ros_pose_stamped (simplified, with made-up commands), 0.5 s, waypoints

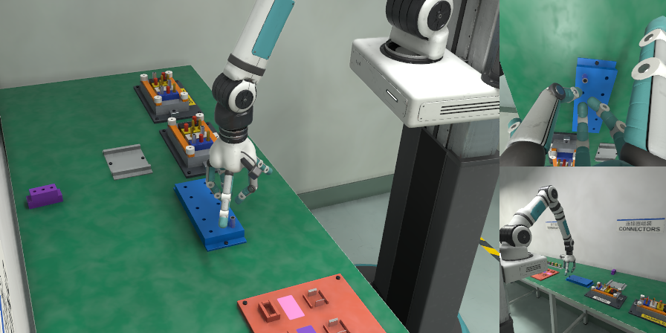R 519 141 98, 0 -1 -100, 76 -65 0, 15, tips 0 -15 146, 113 -37 129, 9 13 146, -9 12 147, -112 -36 130. Base. Camera 797 1233 884, -23 -81 -53, -97 26 3
pose: {position: {x: 0.5192, y: 0.1407, z: 0.0976}, orientation: {x: 0.908, y: 0.418, z: -0.003, w: 0.003}}
gripper: {position: 0.0149}
thumb: {thumb_x: 0.0000, thumb_y: -0.0153, thumb_z: 0.1464}
index: {index_x: 0.1128, index_y: -0.0368, index_z: 0.1291}
middle: {middle_x: 0.0092, middle_y: 0.0130, middle_z: 0.1464}
ring: {ring_x: -0.0091, ring_y: 0.0122, ring_z: 0.1467}
little: {little_x: -0.1117, little_y: -0.0362, little_z: 0.1303}
base: {forward: 0.0000, left: 0.0000, turn_left: 0.000}

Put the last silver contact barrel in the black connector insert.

pose: {position: {x: 0.5197, y: 0.1565, z: 0.0688}, orientation: {x: 0.907, y: 0.422, z: 0.000, w: 0.001}}
gripper: {position: 0.0152}
thumb: {thumb_x: 0.0000, thumb_y: -0.0151, thumb_z: 0.1463}
index: {index_x: 0.1124, index_y: -0.0368, index_z: 0.1297}
middle: {middle_x: 0.0092, middle_y: 0.0131, middle_z: 0.1464}
ring: {ring_x: -0.0091, ring_y: 0.0119, ring_z: 0.1464}
little: {little_x: -0.1137, little_y: -0.0369, little_z: 0.1282}
